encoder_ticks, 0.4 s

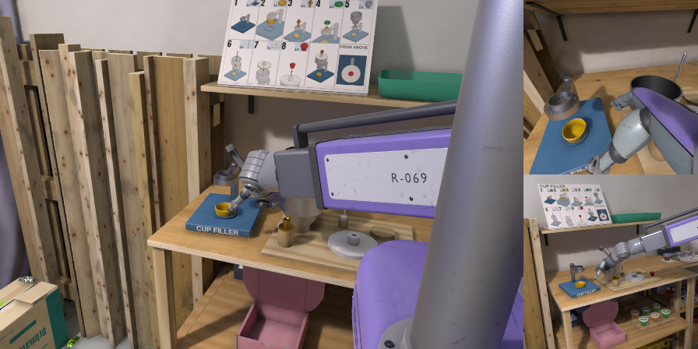R joints -46 72 77 -53 -40 127, 592 432 895, 37 53 -76, 82 -57 0, 93, tips 15 -10 122, 23 103 119, 6 105 123, -9 31 79, -18 32 70. Torso joints 711. Camera -269 268 1300, 92 15 -36, 17 -99 3
1528,2867,77,1449,1592,3491,93,15,-10,122,23,103,119,6,105,123,-9,31,79,-18,32,70,711

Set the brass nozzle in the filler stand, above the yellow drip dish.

1490,2899,84,1479,1447,3491,74,15,4,122,23,91,123,6,90,123,-9,31,78,-17,33,70,711
